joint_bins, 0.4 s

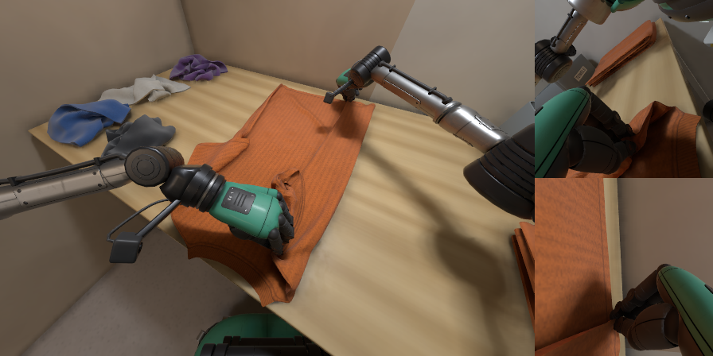R joints 95 29 -73 53 36 -52 6, 822 -290 28, 28 -51 -81, 94 34 11, 0, tips 14 45 123, 23 52 126, 5 45 124, -13 47 121, -27 49 109. L joints 82 58 -76 134 117 -46 -50, 313 -16 32, -11 -39 -92, 28 87 -40, 0, tips 16 -43 123, 21 -51 126, 3 -47 125, -13 -48 122, -28 -50 109. Torso joints 123. Base. Head 0 34. Camera 214 0 346, 62 0 -78, 0 -100 0

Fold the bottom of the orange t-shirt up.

129 121 128 117 128 131 126 114 124 77 145 129 168 137 127 154 133 128 145 128 128 146 128 124 135 131 127 135 124 118 116 123 179 145 130 89 137 128 97 132 129 111 128 128 111 127 128 128 128 128 128 128
